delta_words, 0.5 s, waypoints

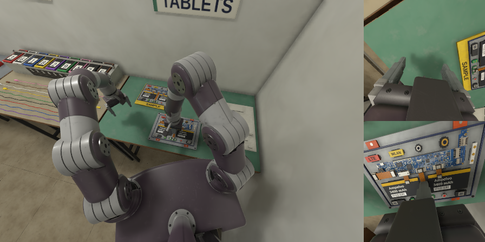R -42 684 353, -1 100 2, 97 1 -24, 0. L -362 629 474, 0 100 1, 75 -1 67, 94. Base. Camera 716, 0 85 53, 100 0 0

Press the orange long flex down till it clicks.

R up 9 tipnear 1 open 28 L down 1 away 2 tipaway 0 B500500500
